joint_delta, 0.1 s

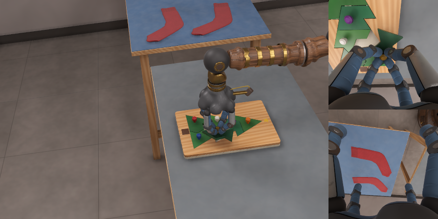R joints 60 61 -84 86 61 -94 -66, 709 -428 331, 0 0 -100, 0 100 0, 195, tips 0 -110 179, 109 0 179, 0 109 179, -109 0 179. L joints -58 4 99 95 -5 -95 -49, 448 509 88, 0 1 -100, -99 13 0, 12, tips 0 16 178, 16 0 178, 0 -15 178, -15 0 178. Torso joints 646. Base. Camera -89 1566 1145, 45 -63 -63, -85 -53 -8

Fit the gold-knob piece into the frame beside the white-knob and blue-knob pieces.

R500500500501500500501500 L464451460494553500415488t500486492i478500486m500522486r521500487 B500500500
